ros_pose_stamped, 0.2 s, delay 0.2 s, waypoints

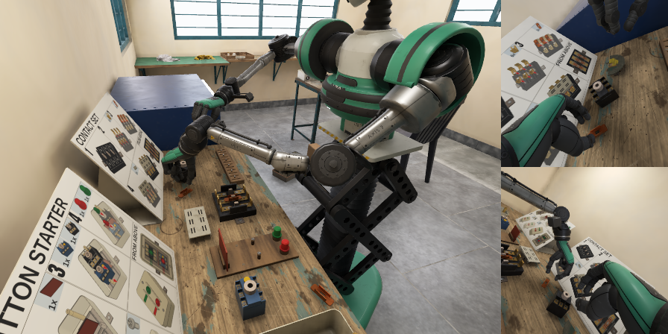R 471 -237 151, 44 32 -84, 68 49 54, 15, tips 15 32 124, 24 62 126, 6 61 125, -10 40 66, -21 40 59. L 564 -89 57, 0 1 -100, -60 80 1, 26, tips 15 -26 124, 24 -67 126, 6 -68 125, -10 -40 66, -22 -40 59. Base. Camera 607 627 504, -30 -81 -50, -94 33 2
right_pose: {position: {x: 0.4711, y: -0.2371, z: 0.1507}, orientation: {x: 0.439, y: 0.853, z: 0.253, w: 0.128}}
right_gripper: {position: 0.0147}
right_thumb: {thumb_x: 0.0148, thumb_y: 0.0320, thumb_z: 0.1244}
right_index: {index_x: 0.0236, index_y: 0.0619, index_z: 0.1256}
right_middle: {middle_x: 0.0063, middle_y: 0.0615, middle_z: 0.1254}
right_ring: {ring_x: -0.0099, ring_y: 0.0402, ring_z: 0.0657}
right_little: {little_x: -0.0211, little_y: 0.0395, little_z: 0.0593}
left_pose: {position: {x: 0.5637, y: -0.0887, z: 0.0565}, orientation: {x: 0.319, y: -0.948, z: -0.004, w: 0.000}}
left_gripper: {position: 0.0263}
left_thumb: {thumb_x: 0.0154, thumb_y: -0.0262, thumb_z: 0.1245}
left_index: {index_x: 0.0237, index_y: -0.0673, index_z: 0.1259}
left_middle: {middle_x: 0.0063, middle_y: -0.0676, middle_z: 0.1253}
left_ring: {ring_x: -0.0100, ring_y: -0.0403, ring_z: 0.0659}
left_little: {little_x: -0.0217, little_y: -0.0396, little_z: 0.0594}
base: {forward: 0.0000, left: 0.0000, turn_left: 0.000}

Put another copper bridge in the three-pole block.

right_pose: {position: {x: 0.4712, y: -0.2368, z: 0.1506}, orientation: {x: 0.435, y: 0.855, z: 0.253, w: 0.127}}
right_thumb: {thumb_x: 0.0147, thumb_y: 0.0321, thumb_z: 0.1244}
right_index: {index_x: 0.0231, index_y: 0.0616, index_z: 0.1256}
right_middle: {middle_x: 0.0062, middle_y: 0.0611, middle_z: 0.1253}
right_ring: {ring_x: -0.0099, ring_y: 0.0402, ring_z: 0.0656}
right_little: {little_x: -0.0216, little_y: 0.0397, little_z: 0.0593}
left_pose: {position: {x: 0.5637, y: -0.0887, z: 0.0365}, orientation: {x: 0.320, y: -0.947, z: -0.004, w: 0.000}}
left_gripper: {position: 0.0268}
left_thumb: {thumb_x: 0.0155, thumb_y: -0.0260, thumb_z: 0.1245}
left_index: {index_x: 0.0237, index_y: -0.0665, index_z: 0.1249}
left_middle: {middle_x: 0.0063, middle_y: -0.0674, middle_z: 0.1252}
left_little: {little_x: -0.0218, little_y: -0.0397, little_z: 0.0590}
base: {forward: 0.0004, left: 0.0000, turn_left: -0.001}
